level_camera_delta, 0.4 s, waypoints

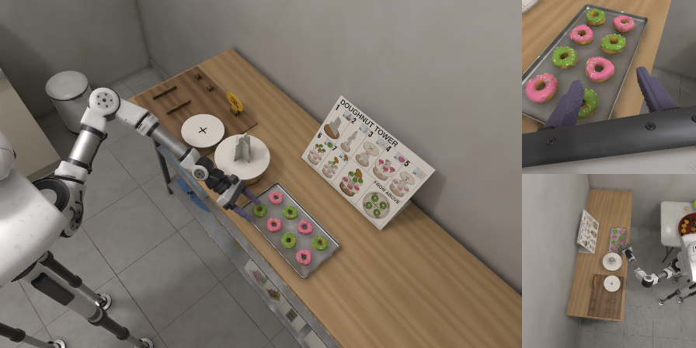R 37 1157 603, 77 48 -41, -36 -21 -91, 68. Base. Camera 1247, 5 84 54, 100 -6 0

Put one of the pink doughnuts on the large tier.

R558528481529526510500 B500500500
